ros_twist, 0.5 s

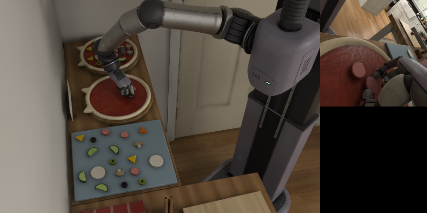R 344 -424 18, 0 0 -100, 0 100 0, 14, tips 15 21 91, 14 58 92, 5 38 53, -8 36 47. Base. Camera 929 390 987, -48 -50 -72, -73 68 1

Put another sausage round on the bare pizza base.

twist: {linear: {x: 0.000, y: 0.000, z: 0.000}, angular: {x: 0.00, y: 0.00, z: 0.00}}
gripper: {position: 0.019}
thumb: {thumb_x: -0.002, thumb_y: -0.006, thumb_z: 0.000}
index: {index_x: -0.002, index_y: 0.007, index_z: 0.000}
middle: {middle_x: 0.000, middle_y: -0.004, middle_z: 0.012}
ring: {ring_x: 0.000, ring_y: -0.002, ring_z: 0.009}
cmd_vel: {linear: {x: 0.000, y: 0.000}, angular: {z: 0.000}}
